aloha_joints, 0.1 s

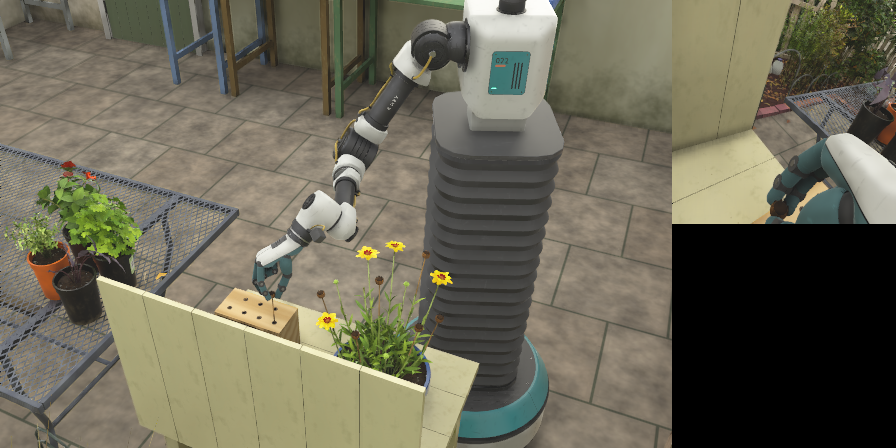R joints 1 33 89 -9 -67 91, 451 -539 216, 34 -5 -94, 22 -97 13, 6, tips 15 35 124, 23 56 125, 6 56 125, -10 43 56, -22 42 51. Torso joints 446. Base. Camera 1596 -292 1269, -80 -7 -59, -7 100 -2
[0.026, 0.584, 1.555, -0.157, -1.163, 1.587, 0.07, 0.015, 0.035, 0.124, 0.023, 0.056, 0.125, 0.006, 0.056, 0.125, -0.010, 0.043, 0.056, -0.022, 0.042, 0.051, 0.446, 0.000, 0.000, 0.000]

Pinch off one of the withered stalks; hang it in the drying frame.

[0.030, 0.544, 1.479, -0.203, -1.092, 1.601, 0.00, 0.017, 0.050, 0.118, 0.022, 0.047, 0.121, 0.006, 0.049, 0.122, -0.010, 0.042, 0.056, -0.021, 0.041, 0.052, 0.446, 0.000, 0.000, 0.000]
